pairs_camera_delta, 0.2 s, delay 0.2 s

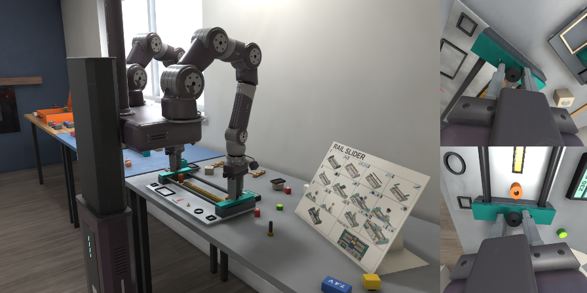R 57 176 1292, 0 97 25, 59 -20 78, 33. L -206 101 1625, 1 97 25, 38 -23 89, 33. Base. Camera 567, -1 -97 -24

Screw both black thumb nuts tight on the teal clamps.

R: position x=+1 y=+0 z=+1 rotation rx=+0.0 ry=-50.0 rz=-12.7 | L: position x=+0 y=+1 z=+0 rotation rx=-0.2 ry=-49.9 rz=-12.7 | base forward=+0 left=+0 turn_left=+0.0
